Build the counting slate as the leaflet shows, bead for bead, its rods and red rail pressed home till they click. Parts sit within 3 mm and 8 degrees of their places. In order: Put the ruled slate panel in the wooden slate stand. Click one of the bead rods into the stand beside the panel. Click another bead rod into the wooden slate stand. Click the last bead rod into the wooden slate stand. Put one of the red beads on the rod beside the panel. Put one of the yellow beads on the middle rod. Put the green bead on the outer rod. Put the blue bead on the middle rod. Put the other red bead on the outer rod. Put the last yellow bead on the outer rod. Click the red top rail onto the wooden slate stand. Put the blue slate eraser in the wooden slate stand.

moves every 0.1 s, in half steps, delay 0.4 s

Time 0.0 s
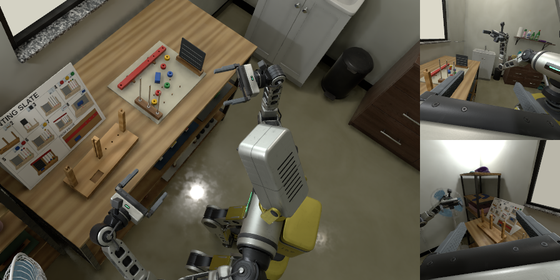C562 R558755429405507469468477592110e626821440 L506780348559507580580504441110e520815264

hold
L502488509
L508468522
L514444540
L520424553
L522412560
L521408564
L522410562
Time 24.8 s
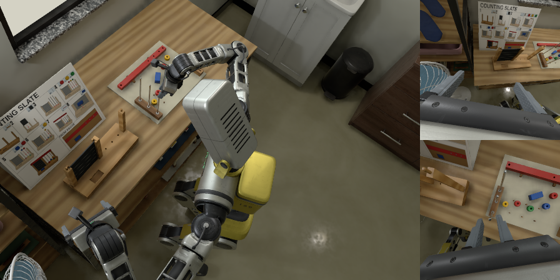C562 R508811453469595502509500600029e582781491 L460765314459577550577500563110e509776247

hold
hold
hold
hold
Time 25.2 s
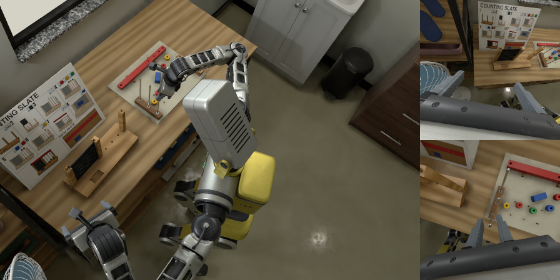C562 R507815453469595503509500600029e582782491 L460765314459577550577500563110e509776247

hold
hold
hold
R500466500
R497436495
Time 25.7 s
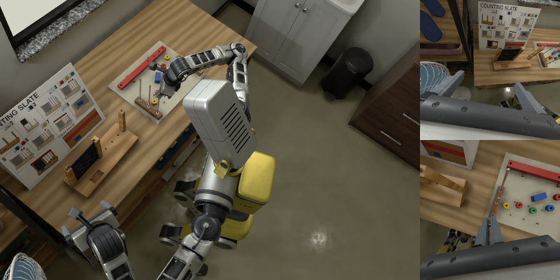C562 R507815453469595503509500600005e582782491 L460765314459577550577500563110e509776247

R483434474500492500500
R466452448500484500500
R452476425500476500500e395504484
R445494413500472500500e397496476
R439500410500470500500e402490471
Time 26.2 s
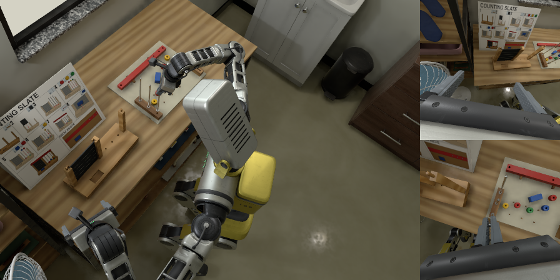C562 R507806452469595503508500600005e578782491 L460765314459577550577500563110e509776247

R435502413500470500500e405486464
R427502419500470500500e409490456
R422502424498468502500
R416502431498468502500
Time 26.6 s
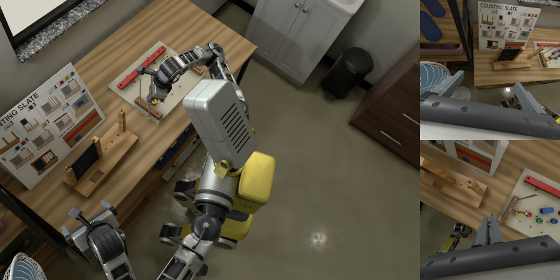C562 R496802436470595497490500600005e557783488 L460765314459577550577500563110e510776247

R411500438500470502500
R408502444500470502500
R411504449500472502500
R429514461498478502500
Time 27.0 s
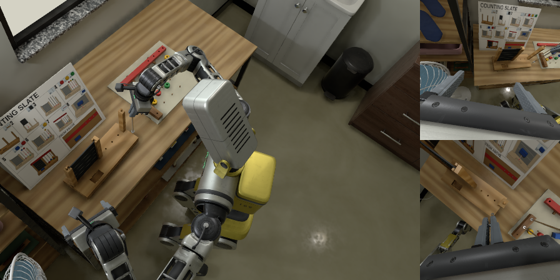C562 R481802419472595490468500595005e537781478 L460765314459577550577500563110e510776247

R450524473500486502500
R476526489500492502500
R492518498
R500510502
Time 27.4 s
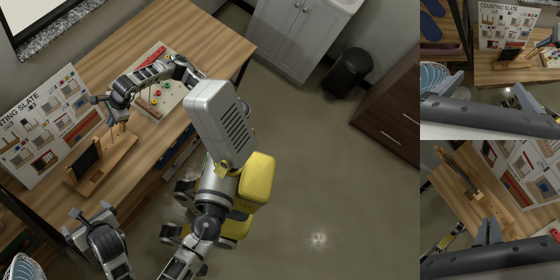C562 R462803408474595485449500586005e523780466 L460765314459577550577500563110e510776247

hold
hold
hold
hold
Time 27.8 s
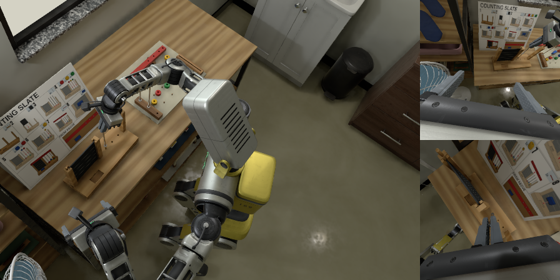C562 R457808405474595483444500583005e519782461 L460765314459577550577500563110e510776247

R500502500
R500506500
R500512500
R500516500
R500516500
R500516500
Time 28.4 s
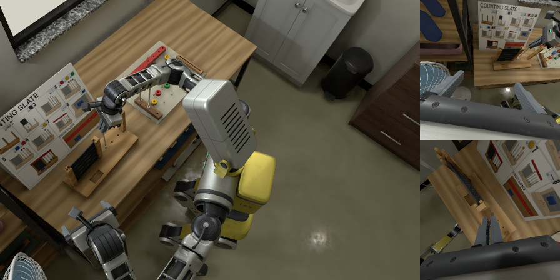C562 R457808405474595483444500583005e520782462 L460765314459577550577500563110e510776247

R500510500
hold
hold
R500508500
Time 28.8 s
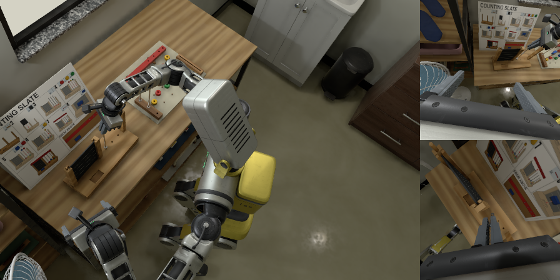C562 R457811405474595483444500583005e520784462 L460765314459577550577500563110e510776247

R500518500
R500522500
R500520500
R500526500
R500534502
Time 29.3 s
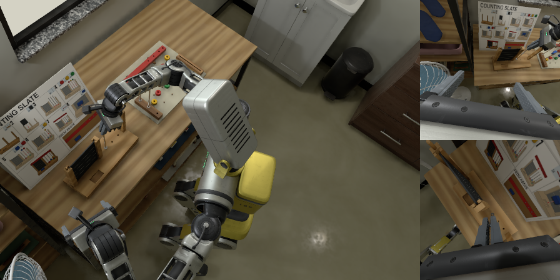C562 R457813405474595483444500583005e520785462 L460765314459577550577500563110e510776247

R502534500
hold
hold
R502518502
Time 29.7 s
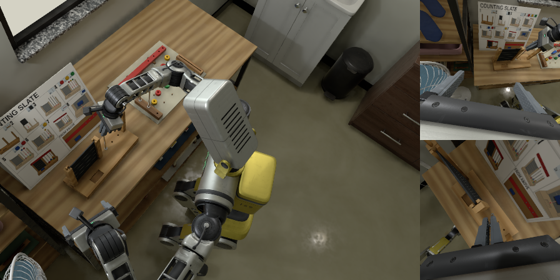C562 R457815405473595483444500583005e521786462 L460765314459577550577500563110e510776247

R502502502503498495515
R502500500
R500496498500500498500
hold
hold
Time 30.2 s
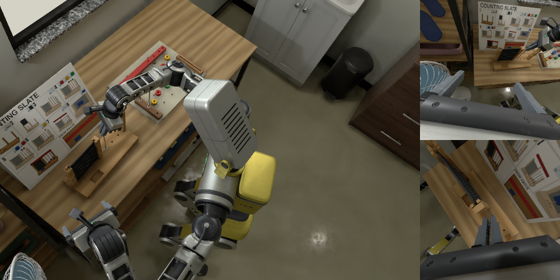C562 R457815405472594482444500583005e521786463 L460765314459577550577500563110e510776246

hold
R500464500
R503432505500502500508
R517428524500510500500
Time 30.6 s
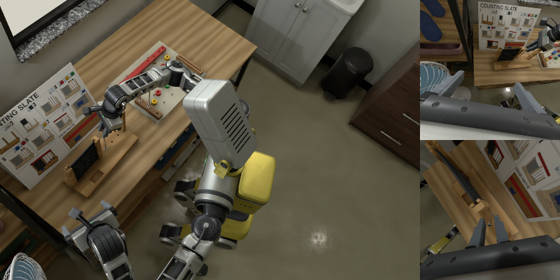C562 R457815405475595483444500583020e521786462 L460765314459577550577500563110e510776247

R537448547500520500500
R555470569500530500500
R565488579500534500500
R568494584500536500500
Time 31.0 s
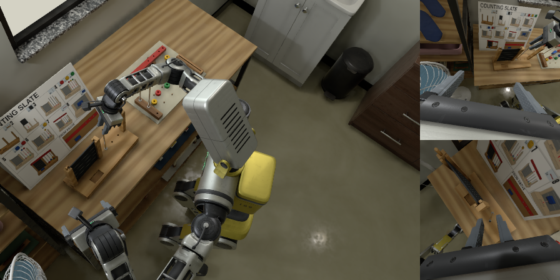C562 R458806406474595483445500584028e520782462 L460765314459577550577500563110e510776247

R570496584500538498500
R570496584500538498500
R570496584500536498500
R570496584500536498500
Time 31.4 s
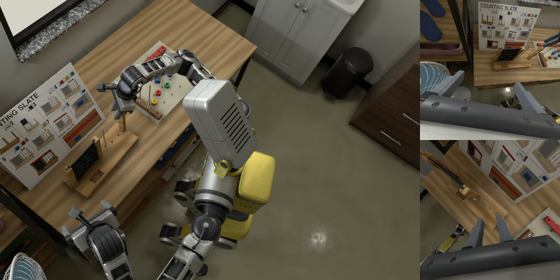C562 R470800421471595489465500594028e529780472 L460765314459577550577500563110e510776247

R570496584500538500500
R570494584500538500500
R567496581500534498500
R546514563500526498500
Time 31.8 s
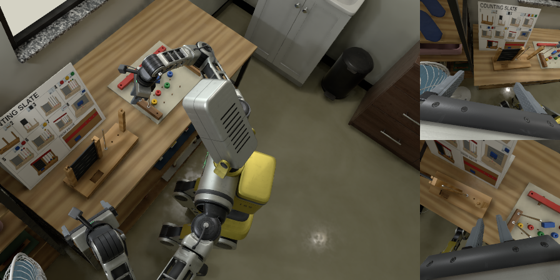C562 R485799439469595497492500600028e546780483 L460765314459577550577500563110e510776247

R524528542500518500500
R506528522
R498518508
R498510502500500498500
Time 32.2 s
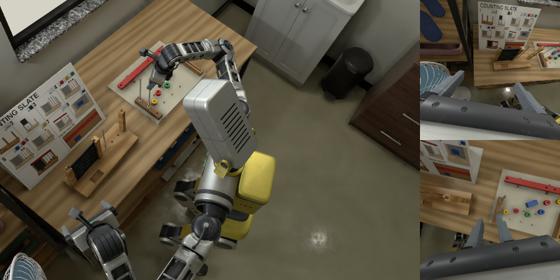C562 R499798456470595505518500598028e566778490 L460765314459577550577500563110e510776247

R498502500
hold
hold
R500500500
